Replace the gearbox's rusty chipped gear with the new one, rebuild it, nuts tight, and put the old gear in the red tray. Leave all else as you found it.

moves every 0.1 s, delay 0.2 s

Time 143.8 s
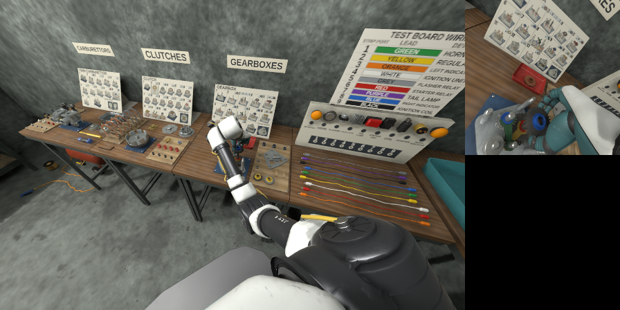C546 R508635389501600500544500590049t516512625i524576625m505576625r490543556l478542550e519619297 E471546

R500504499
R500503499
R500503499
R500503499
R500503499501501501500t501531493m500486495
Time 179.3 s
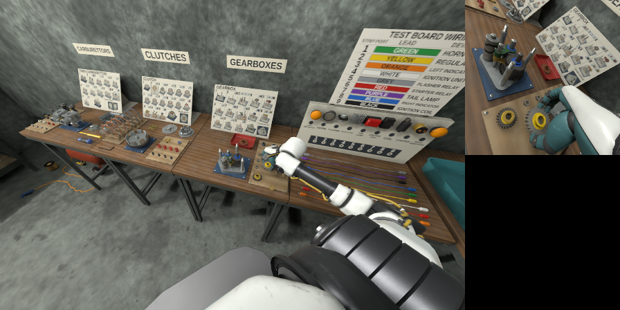C546 R543640372500600500468500595045t515515624i525575625m506575625r490542556l478542551e598599283 E471546

R465477514499494500500
R457488517499492500500
R452494519500491500500
R451498520500491500500
R451498520501491500500
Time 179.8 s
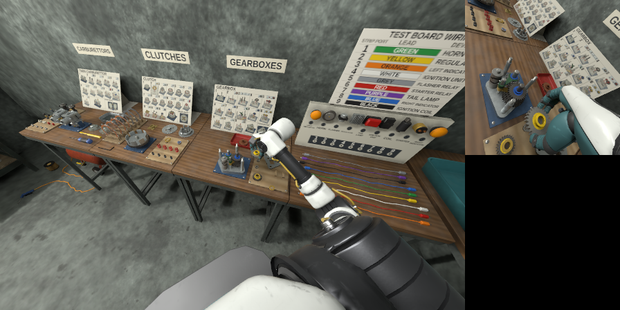C546 R523632381500600499456500590045t515515624i525575625m506575625r490542556l478542551e570616293 E471546

R452498519501491500500
R453498519501491500500
R458501517501491500500
R465506513501493500500
R478512507500496500500
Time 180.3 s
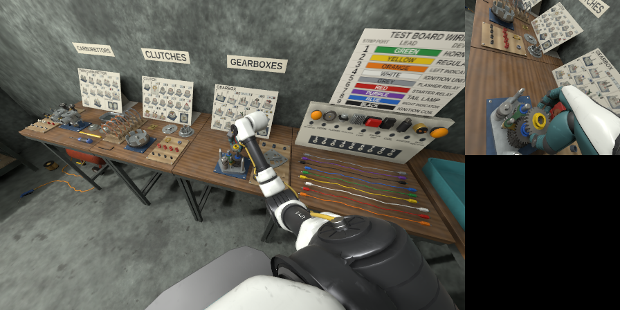C546 R502632390500600500444500583045t515515624i525575625m506575625r490542556l478542551e538617302 E471546

R491514502
R499510500
R501504499501500500500
hold
R499497498
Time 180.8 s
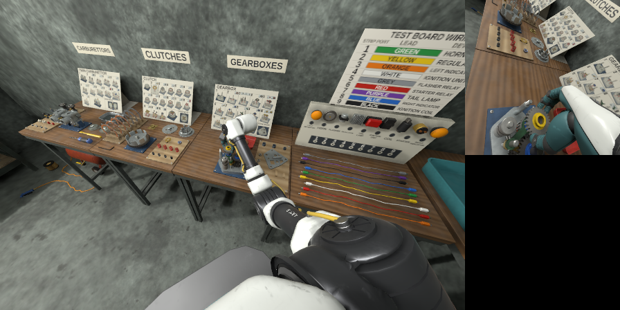C546 R496638393500600500440500580045t515515624i525575625m506575625r490542556l478542551e532617303 E471546

hold
R499498498
R500500499
R500502500
R500503500
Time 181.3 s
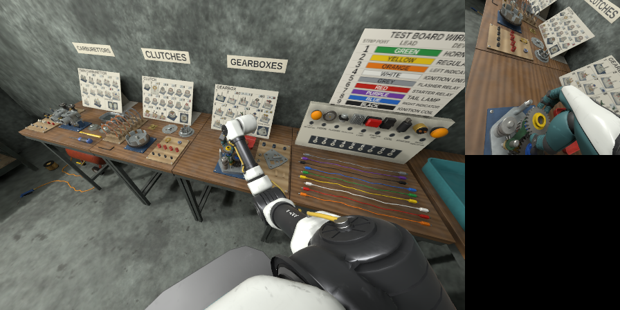C546 R496639392500600500440500580045t515515624i525575625m506575625r490542556l478542551e532617302 E471546

R499503499t504530493i497485497r499501500
R499504498
R500504498
R500504498
R499503499
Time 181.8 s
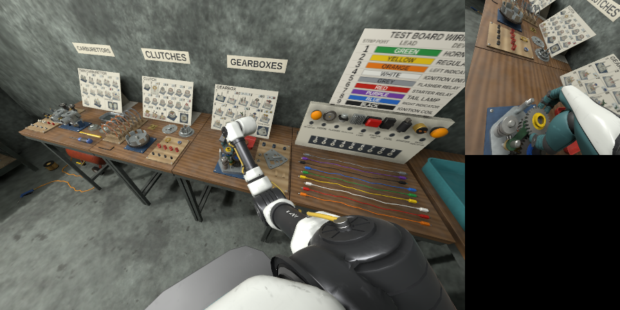C546 R496642393500600500440500580045t516515624i524576625m506575625r490543556l478542551e532618302 E471546

R499503499
R499503498
R500503498
R500503498
R500503499
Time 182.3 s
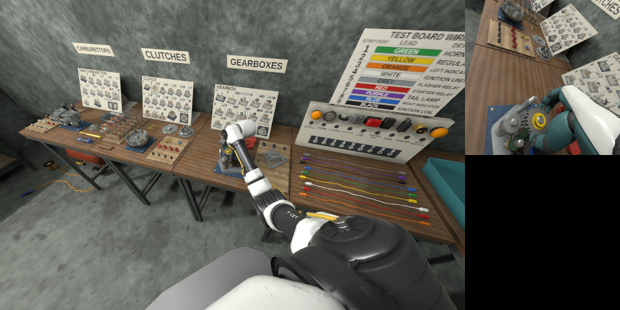C546 R496644393500600500440500580045t516515624i524576625m506575625r490543556l478542551e532618301 E471546

R499503499
R499503499t501530493
R499502498
R499501498
hold
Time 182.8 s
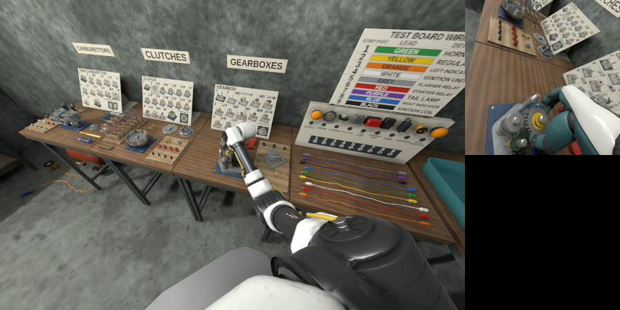C546 R496647393500600500440500580045t516515624i524576625m506575625r490543556l478542551e532619300 E471546

R500498499
hold
hold
hold
hold
